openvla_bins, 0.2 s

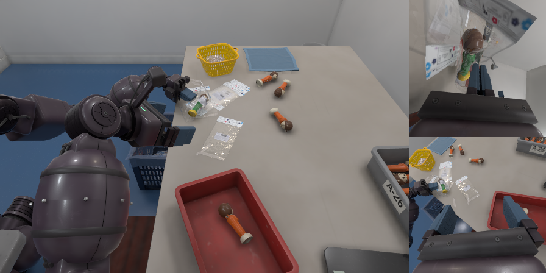R -69 -30 550, 65 -2 76, 66 53 -54, 94. L -52 -151 993, 81 52 -26, 17 -65 -74, 2. Camera 655, -2 -71 -71

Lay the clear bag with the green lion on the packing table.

128 128 128 128 128 128 255 129 133 131 133 120 136 0
